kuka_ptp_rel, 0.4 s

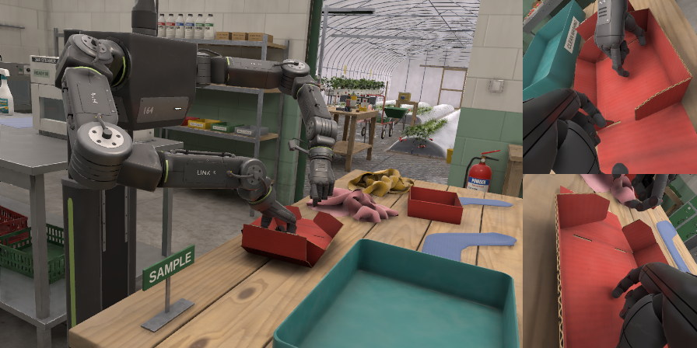R joints 53 36 -78 98 53 -47 10, 494 -41 9, 1 0 -100, 59 81 0, 43, tips 12 2 99, 12 78 101, 5 37 62, -8 34 55, -18 33 50. L joints 93 43 -119 97 99 -32 -18, 514 133 68, -4 9 -100, -44 89 10, 29, tips 13 -11 91, 13 -68 92, 5 -36 63, -8 -34 56, -18 -33 50. Torso joints 746. Base. Camera 862 -899 394, -43 87 -23, 89 46 8

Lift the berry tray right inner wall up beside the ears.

R: PTP_REL {A1 -0.02, A2 0.06, A3 0.01, A4 0.12, A5 -0.08, A6 -0.02, A7 0.07}
R: GRIP(41.0)
L: PTP_REL {A1 -15.10, A2 6.52, A3 12.59, A4 -6.78, A5 16.74, A6 -1.76, A7 -34.00}
L: GRIP(28.9)
